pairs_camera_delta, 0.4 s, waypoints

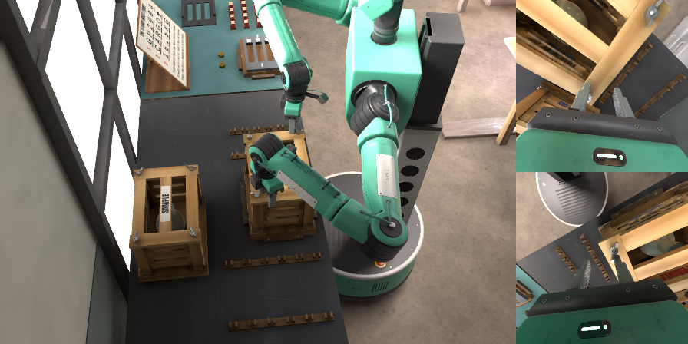R 116 -156 1748, 1 64 77, -19 76 -62, 45. L 26 73 1565, 2 63 78, 51 67 -55, 44. Base. Camera 1472, -2 -63 -77

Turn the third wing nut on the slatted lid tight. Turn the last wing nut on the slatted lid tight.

R: position x=+24 y=-13 z=+10 rotation rx=+0.2 ry=-0.1 rz=+0.1 grip=-1 | L: position x=-7 y=+21 z=-18 rotation rx=-0.1 ry=+0.2 rz=-0.1 grip=-1 | base forward=+0 left=+0 turn_left=+0.0
